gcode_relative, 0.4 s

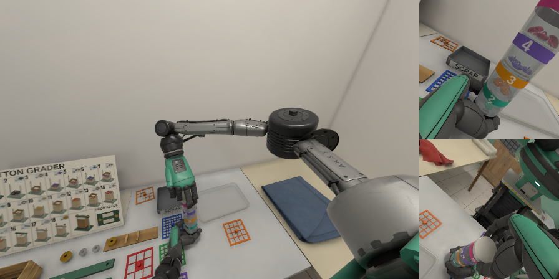R 409 -95 240, 0 -1 -100, -100 -6 0, 43, tips 15 14 124, 24 72 125, 6 72 125, -10 40 63, -21 39 58. L 416 -115 45, 30 -86 -40, -94 -33 0, 25, tips 15 -24 123, 23 -62 124, 6 -66 124, -11 -44 55, -22 -42 51. Base. Camera 105 -36 616, 80 -35 -48, -39 -92 2

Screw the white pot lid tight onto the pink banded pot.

T1 G91 G1 X0.9 Y1.1 Z-0.3 A-0.1 B0.0 C-25.0 S27.8
T1 M100 (thumb) 0.8 2.2 -1.1
T1 M100 (index) 0.0 -1.9 -1.1
T1 M100 (middle) 0.1 -2.0 -0.1
T1 M100 (ring) 0.1 -0.1 -4.5
T1 M100 (little) -0.5 0.0 -1.5
T2 G91 G1 X0.0 Y0.0 Z0.0 A0.0 B0.0 C0.0 S9.8
